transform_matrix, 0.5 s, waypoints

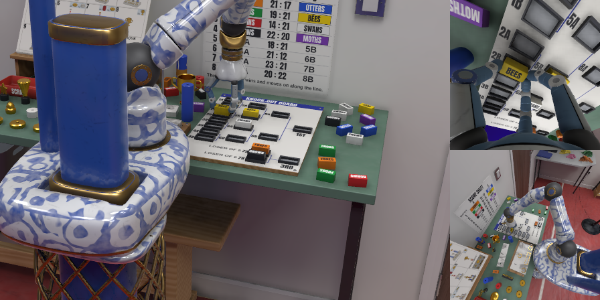R 497 -112 45, 1 0 -100, 0 -100 0, 31, tips 0 -49 147, 8 7 146, -8 7 146. Base. Camera -1269 -551 764, 88 22 -43, 26 -96 4
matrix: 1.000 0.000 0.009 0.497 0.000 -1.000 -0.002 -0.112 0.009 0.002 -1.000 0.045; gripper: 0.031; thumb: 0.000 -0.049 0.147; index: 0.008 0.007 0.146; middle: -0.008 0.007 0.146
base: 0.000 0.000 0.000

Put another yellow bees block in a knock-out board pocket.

matrix: 1.000 -0.001 0.010 0.497 -0.001 -1.000 -0.002 -0.112 0.010 0.002 -1.000 0.036; gripper: 0.016; thumb: 0.000 -0.039 0.146; index: 0.008 0.002 0.145; middle: -0.008 0.002 0.145
